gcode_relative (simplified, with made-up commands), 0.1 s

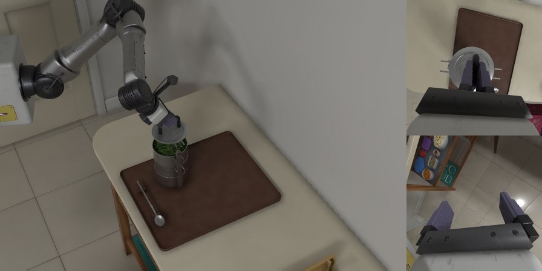R 542 -8 198, 15 53 -83, 88 -46 -14, 94. L 340 621 266, -20 54 -82, 94 33 0, 11. Base. Camera 1509 548 1372, -70 11 -71, 15 99 0

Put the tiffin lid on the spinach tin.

T2 G91 G1 X-0.4 Y-0.3 Z-1.2 A0.0 B0.0 C0.0 S0.0
